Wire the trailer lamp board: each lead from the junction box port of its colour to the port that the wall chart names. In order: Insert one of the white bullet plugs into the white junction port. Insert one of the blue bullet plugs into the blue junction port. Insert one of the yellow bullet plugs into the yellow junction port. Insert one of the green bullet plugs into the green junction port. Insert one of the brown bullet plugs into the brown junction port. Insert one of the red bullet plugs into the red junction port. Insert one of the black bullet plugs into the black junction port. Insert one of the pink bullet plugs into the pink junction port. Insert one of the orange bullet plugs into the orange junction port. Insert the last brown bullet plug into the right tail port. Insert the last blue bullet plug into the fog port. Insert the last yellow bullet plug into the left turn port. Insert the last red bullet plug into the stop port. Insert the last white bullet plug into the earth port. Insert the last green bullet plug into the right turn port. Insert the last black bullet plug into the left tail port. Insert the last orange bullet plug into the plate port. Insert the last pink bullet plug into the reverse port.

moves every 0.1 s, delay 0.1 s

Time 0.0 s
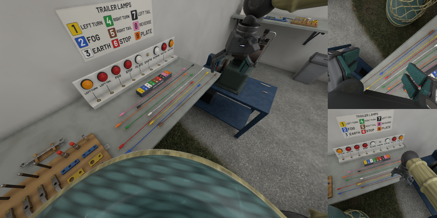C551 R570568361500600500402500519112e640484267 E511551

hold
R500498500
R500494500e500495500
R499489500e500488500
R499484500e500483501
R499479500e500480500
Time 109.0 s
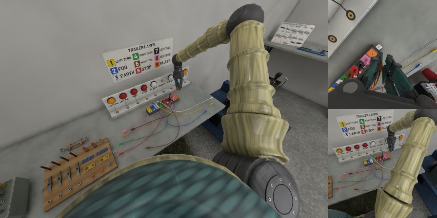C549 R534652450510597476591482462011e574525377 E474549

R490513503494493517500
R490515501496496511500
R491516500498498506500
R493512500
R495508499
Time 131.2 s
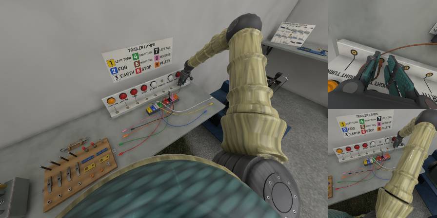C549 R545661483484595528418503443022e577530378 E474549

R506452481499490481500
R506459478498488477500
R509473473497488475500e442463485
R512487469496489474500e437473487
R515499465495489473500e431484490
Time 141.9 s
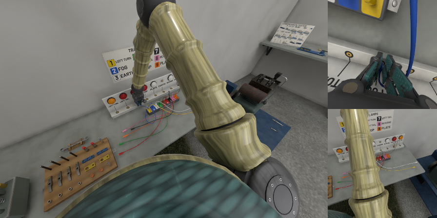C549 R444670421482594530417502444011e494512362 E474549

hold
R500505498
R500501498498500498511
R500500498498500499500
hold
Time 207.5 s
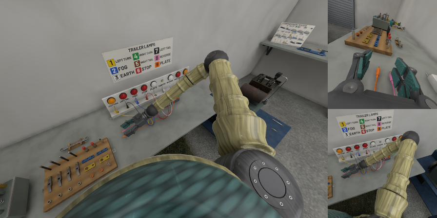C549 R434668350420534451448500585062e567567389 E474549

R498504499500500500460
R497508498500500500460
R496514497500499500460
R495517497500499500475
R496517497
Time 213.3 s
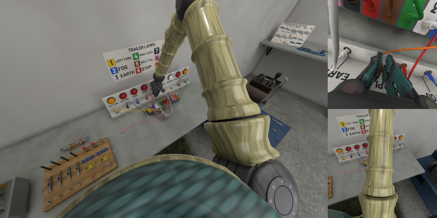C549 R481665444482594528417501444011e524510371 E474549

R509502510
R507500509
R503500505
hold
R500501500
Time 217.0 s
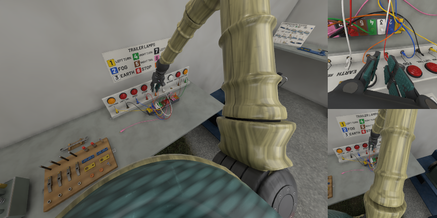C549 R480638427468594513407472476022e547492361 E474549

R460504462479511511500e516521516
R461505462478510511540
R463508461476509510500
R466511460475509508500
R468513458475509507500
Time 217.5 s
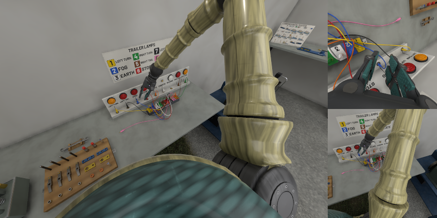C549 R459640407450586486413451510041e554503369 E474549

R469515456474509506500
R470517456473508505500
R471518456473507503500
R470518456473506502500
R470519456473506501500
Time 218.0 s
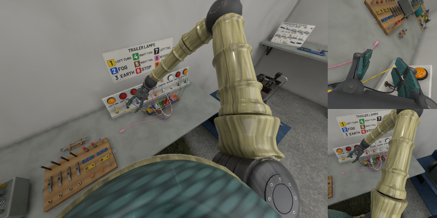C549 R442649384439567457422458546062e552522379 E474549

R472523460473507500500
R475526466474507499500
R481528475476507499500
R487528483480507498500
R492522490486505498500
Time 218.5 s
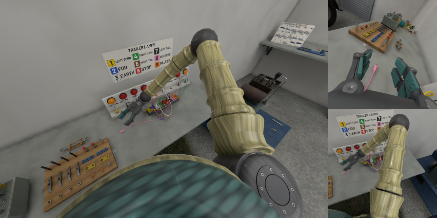C549 R428661364433542439429487569062e544547387 E474549

R496515495492503499500
R498507498496502500500
hold
hold
R499504498500500500460
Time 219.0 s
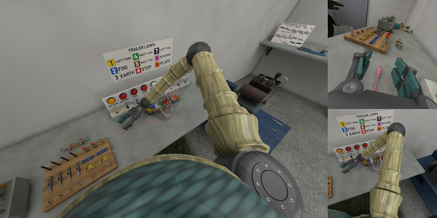C549 R426668362430533437433499574062e542558389 E474549

R497508497500500499460
R495514497500500499460
R495517496501500500478
R496517496
R498514497
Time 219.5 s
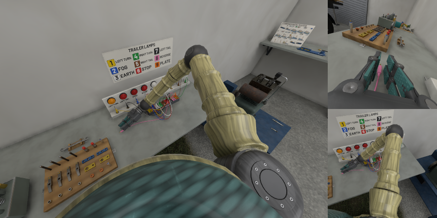C549 R424673361430534437433500574019e540562390 E474549

R499509499
R500505500
hold
hold
hold
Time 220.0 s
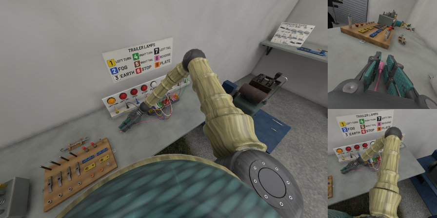C549 R423678360430534437433499574017e538566390 E474549

hold
hold
hold
hold
hold
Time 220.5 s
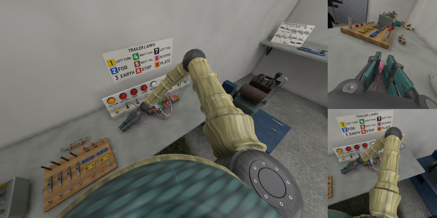C549 R423678360430534437433499574017e539566390 E474549

R499501499
R499501498500500500491
R499501498500500500491
R499500499500500500486
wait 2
R501496501
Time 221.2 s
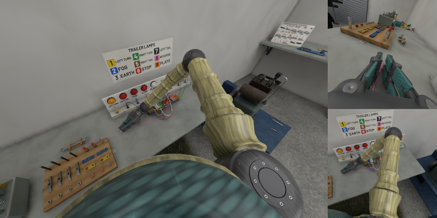C549 R423678360430534437433499574011e538566390 E474549

R503491501
R510485501501500500500
R519480501502499500500
R531476499504497501500
R542475497507496501500
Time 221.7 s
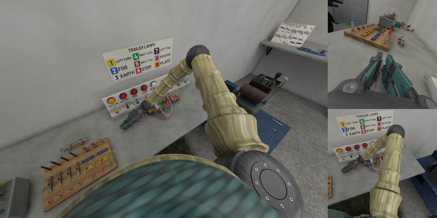C549 R428672360430535437433498574011e544560389 E474549

R551476496508496501500
R557477494509496502500
R559479494510496501500
R558480496510495500500
R557482500512495499500
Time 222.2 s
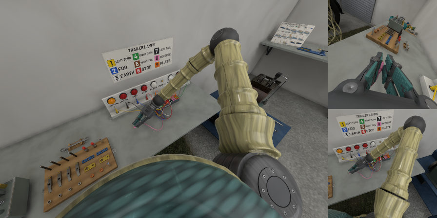C549 R456660358433543440429484569011e568541384 E474549

R557484505513494497500
R557486510515493494500
R556488514517492492500
R554489515518491489500
R552489516518489487500
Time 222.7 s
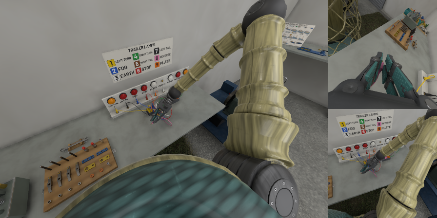C549 R487651361442562447421473555011e586518371 E474549

R550489519518488486500e478446471
R547489524517488486500e474452472
R544490530517489488500e472459476
R540490536516489490500e475467480
R537490541515490491500e481476484
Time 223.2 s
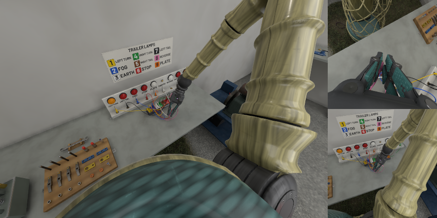C549 R514645373467587463407477530011e578491356 E474549

R536491544515491492500e486483487
R533491547514491494500e490488491
R528492548514490495500e494494495
R519494551514490497500
R511496554513490500500
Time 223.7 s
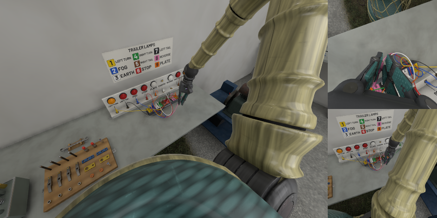C549 R533640396483597483402484508011e573483350 E474549

R503498557513490502500
R496499559513490504500
R492500559513490505500
R492500559513490504500
R492500559513490503500
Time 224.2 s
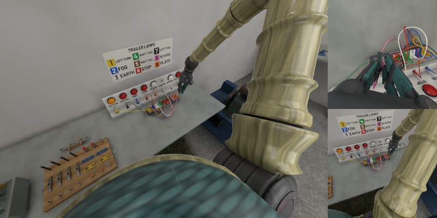C549 R534639427480598502403480485011e579491355 E474549

R490500560514490502500
R490503558514490500500
R490508554513490499500
R490516547511489497500
R491524539510488494500
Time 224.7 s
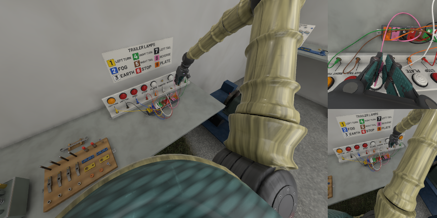C549 R530641458476595519409485462011e579505366 E474549

R490530530508489494500
R490533522506491494500e482529520
R493531515504494496500e486525515
R495525509503496498500e488519511
R497517504e493513507
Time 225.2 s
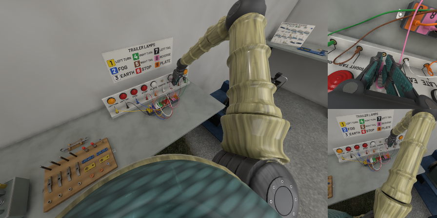C549 R526657473481595527416499446011e570521376 E474549

R498508502e496507504
R498503500e498504502
Re499502501
R500500500500500499500
R500499500
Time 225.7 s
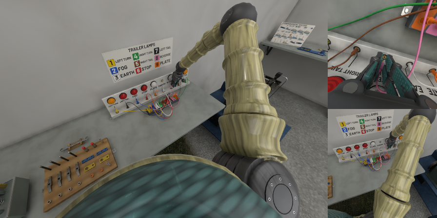C549 R525662474482594528417500444011e568524378 E474549

hold
hold
R497505498
R494510496
R495511497
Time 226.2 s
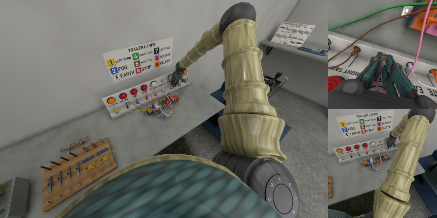C549 R525662474482594528417501444011e567525379 E474549

R498509498
R500507499
R500507499
R500507499
R500509498
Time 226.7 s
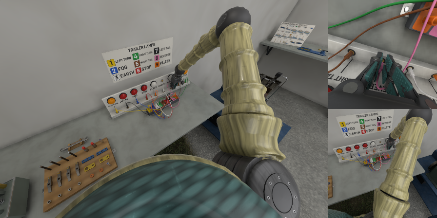C549 R523667473482594528417501444011e565527380 E474549

R500511498
R501513499
R501514499
R501513499
hold
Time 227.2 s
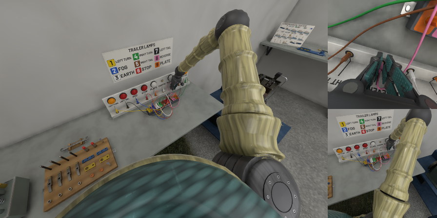C549 R523670474482594529417501444011e566529381 E474549

R501511499
hold
hold
R501506499
R501501499497500498511
R501500499
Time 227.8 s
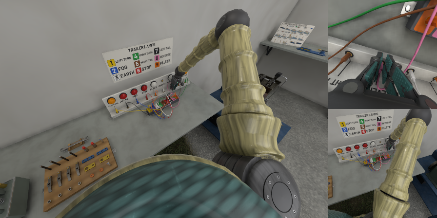C549 R523670473482594529417501444011e566529381 E474549

R500500499499500499500
hold
R500498499
R501495498
R502489496
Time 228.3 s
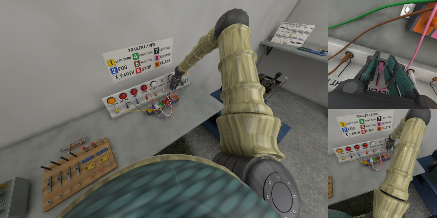C549 R524669473483595528417501444022e565528381 E474549

R504477492
R506465488499500500540
R508455482498500499500
R509448478498500498500e514458476
R511446472497500498500e516455471
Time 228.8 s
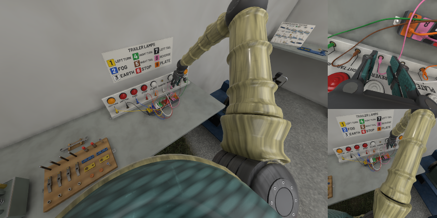C549 R527655467483595527417501444036e569516374 E474549

R513449465496500498500
R515455458496500498500
R516460454496500497500
R515467455496500497500
R513474459496500498500
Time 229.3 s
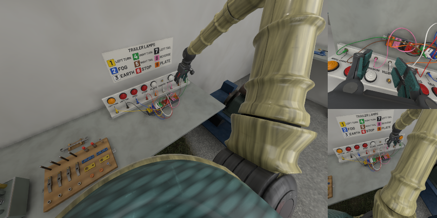C549 R535628445487597521417501444062e576491356 E474549

R510483470496500499500
R507490482
R503496492
hold
hold
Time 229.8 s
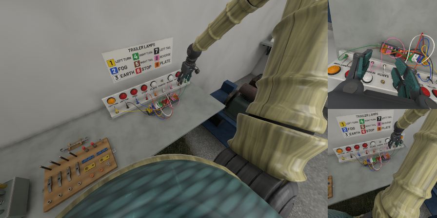C549 R539621434488598518417500444062e580481345 E474549

hold
hold
hold
hold
hold
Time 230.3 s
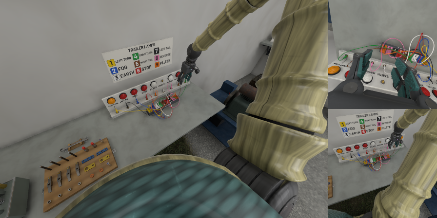C549 R539621434488598517417500444062e580481345 E474549

hold
hold
hold
hold
hold
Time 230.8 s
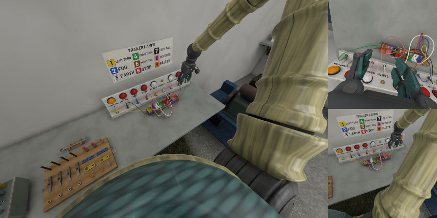C549 R539621434488598517417500444062e580481345 E474549

done
